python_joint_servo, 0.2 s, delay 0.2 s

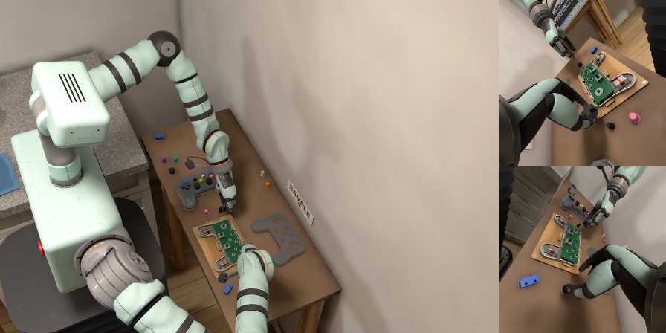R joints 36 65 -55 121 80 -53 7, 367 -161 67, 1 1 -100, 42 91 1, 20, tips 13 16 105, 13 60 106, 5 37 62. L joints 101 38 -130 103 17 6 69, 402 50 59, 0 1 -100, -9 100 1, 11, tips 13 -22 104, 13 -55 105, 6 -37 53. Torso joints 329. Base. Camera 4 -836 1452, 29 55 -78, 90 -44 3
right.servo_j([0.624, 1.131, -0.955, 2.120, 1.402, -0.924, 0.126])
right.gripper.move(0.020)
right.move_thumb(0.013, 0.016, 0.105)
right.move_index(0.013, 0.060, 0.106)
right.move_middle(0.005, 0.037, 0.062)
left.servo_j([1.768, 0.662, -2.271, 1.797, 0.293, 0.099, 1.199])
left.gripper.move(0.011)
left.move_thumb(0.013, -0.022, 0.104)
left.move_index(0.013, -0.055, 0.105)
left.move_middle(0.006, -0.037, 0.053)
torso.move(0.329)
base.move(0.000, 0.000, 0.000)

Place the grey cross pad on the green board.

right.servo_j([0.574, 1.195, -0.924, 2.120, 1.373, -0.879, 0.168])
right.gripper.move(0.012)
right.move_thumb(0.013, 0.020, 0.105)
right.move_index(0.013, 0.056, 0.106)
right.move_middle(0.005, 0.036, 0.062)
left.servo_j([1.761, 0.561, -2.233, 1.808, 0.302, 0.052, 1.202])
left.gripper.move(0.000)
left.move_thumb(0.014, -0.034, 0.101)
left.move_index(0.014, -0.044, 0.102)
